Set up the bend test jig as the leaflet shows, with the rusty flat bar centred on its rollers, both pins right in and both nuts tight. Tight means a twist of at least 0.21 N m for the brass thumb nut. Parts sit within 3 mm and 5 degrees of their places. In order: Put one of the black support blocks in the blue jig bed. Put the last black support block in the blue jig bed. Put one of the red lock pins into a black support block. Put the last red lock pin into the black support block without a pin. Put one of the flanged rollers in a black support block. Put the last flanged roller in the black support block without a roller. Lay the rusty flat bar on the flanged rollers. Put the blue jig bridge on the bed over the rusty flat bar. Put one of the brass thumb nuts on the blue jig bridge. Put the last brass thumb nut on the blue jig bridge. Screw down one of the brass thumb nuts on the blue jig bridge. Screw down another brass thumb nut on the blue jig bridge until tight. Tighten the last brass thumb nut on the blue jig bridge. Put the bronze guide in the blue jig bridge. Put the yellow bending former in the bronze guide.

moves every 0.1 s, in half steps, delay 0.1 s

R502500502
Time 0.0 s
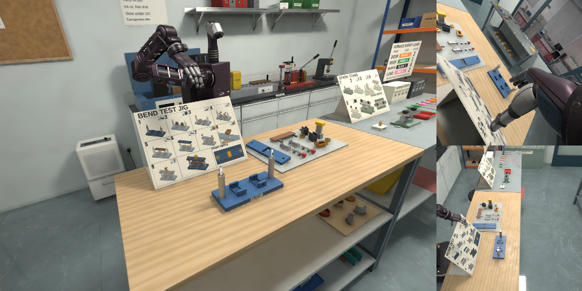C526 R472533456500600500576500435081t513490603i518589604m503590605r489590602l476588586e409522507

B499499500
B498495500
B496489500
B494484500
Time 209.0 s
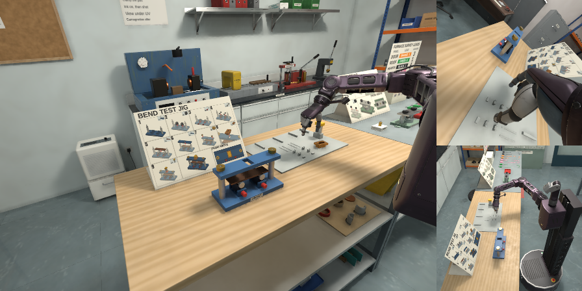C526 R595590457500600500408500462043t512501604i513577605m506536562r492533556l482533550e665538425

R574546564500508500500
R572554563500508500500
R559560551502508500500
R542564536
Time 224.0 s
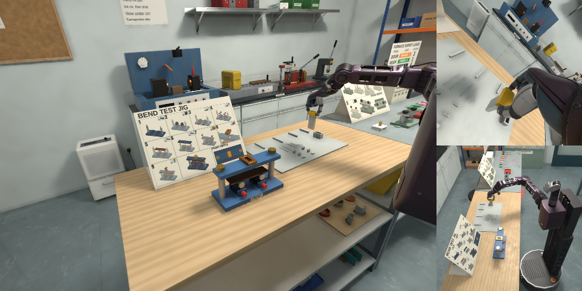C526 R600575478499600502450498586023t513515604i512562605m506538553r492534548l482535543e670536422

R420474416r500501499e472472514
R420474416500502502500e463472518
R419476414e455470519
R418478417502500502500e447468521
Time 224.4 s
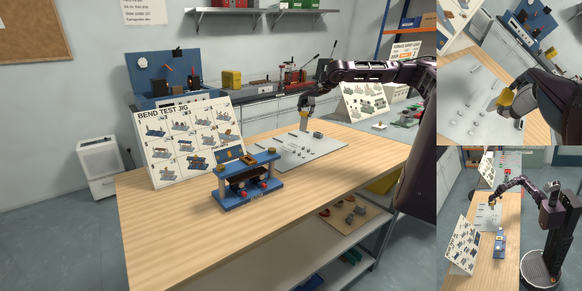C526 R584571462498600503451497587023t513515604i512562605m506538553r492535547l482535543e663530425

R418476417502500502500e439464521
R418476417e430456518
R419476414500500502500e422440510
R420476416e414422499
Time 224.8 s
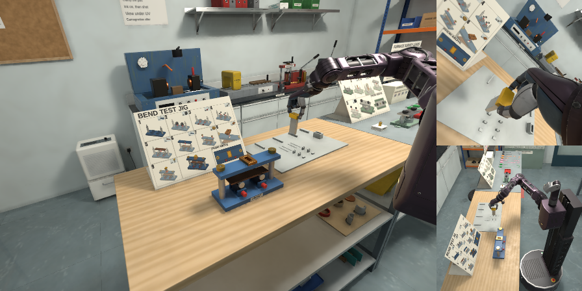C526 R568567446497600504451495587023t513515604i512562605m506538553r492535547l482535543e649521429

R419474414500502502500e405410487
R420474416e402418479
R420476416502502502500e400424469
R420478416e397426458
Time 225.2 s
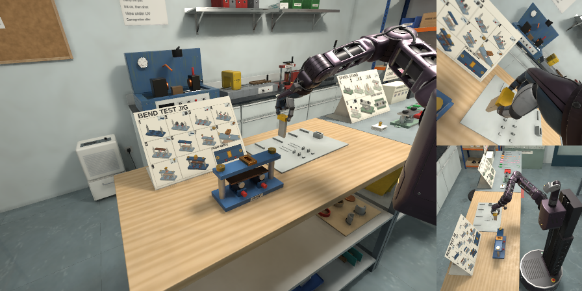C526 R552563430496600505452494587023t513515604i512562605m506538553r492535547l482535543e629505425

R422478416502500502500e400432449
R422480416e401446447
R420482416500500502500e403452436
R420486416500502502500e404464432
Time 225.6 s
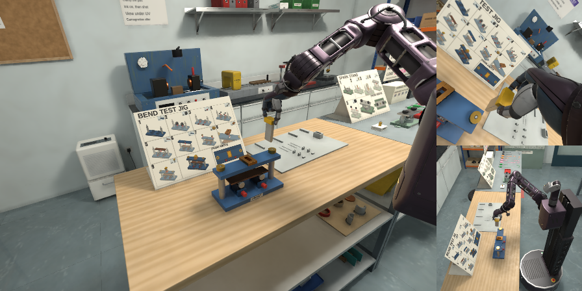C526 R536559414496600506452493588023t513515604i512562605m506538553r492535547l482535543e609493414

R420488416502502502500e409478435
R430498425502500502500e418496449
R442508436t500517497r499501500e432506459
R463520459e450512475
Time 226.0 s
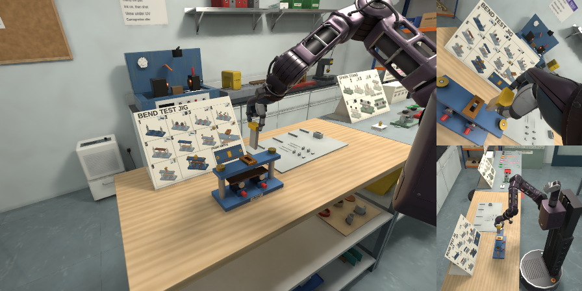C526 R522559400495600507453491588023t513514605i512562605m506538553r492535547l482535543e592491403

R481528477e469514488
R494520491
R499508496
hold
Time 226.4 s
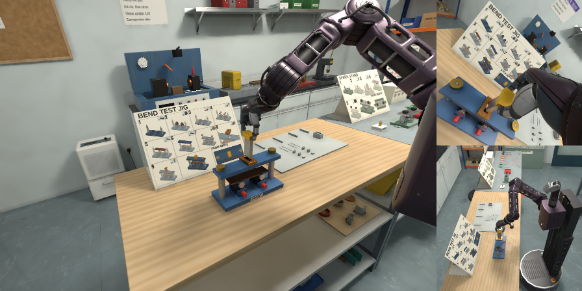C526 R519563397495600507453491588023t512514605i512561605m506538553r491536547l482535543e588493402

hold
hold
hold
R502498498
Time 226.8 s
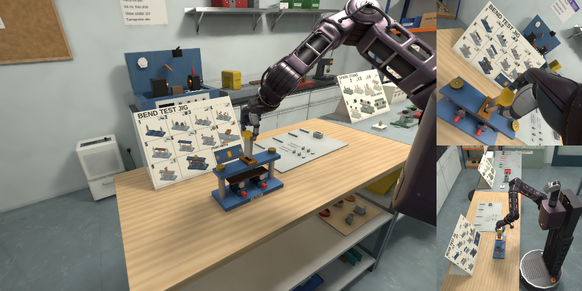C526 R519563397495600507453491588023t512514605i512561605m506538553r491536547l482535543e588493402

hold
hold
R502502498500500502500
R504506499502500502500
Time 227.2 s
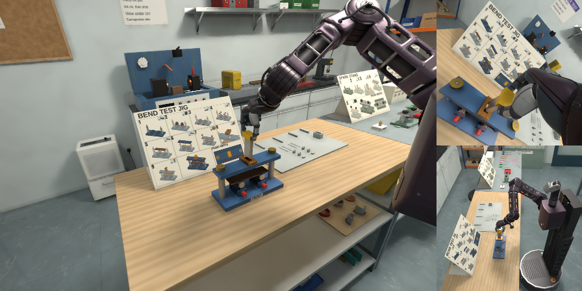C526 R519564397494600507453491588023t512514605i512561605m506538553r491536547l482535543e588493402

R504508499502500502500
R502506498
R501504496
hold
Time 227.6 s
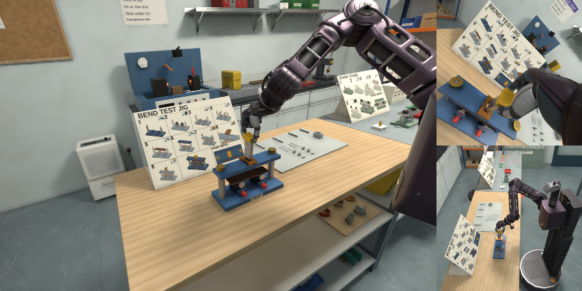C526 R520566397494599508453490588023t512514605i512561605m506538553r491536547l482535543e587494402

R501498494
R503498493
hold
hold
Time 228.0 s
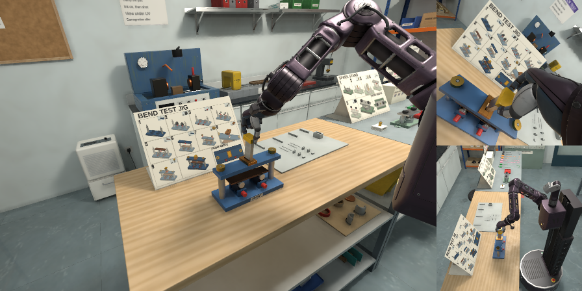C526 R520566397494599508453490588023t512514605i512561605m506538553r491536547l482535543e587494402

R500500498498500498500
R498504500495500497500
R496506503493500495500
R495508507491500496500
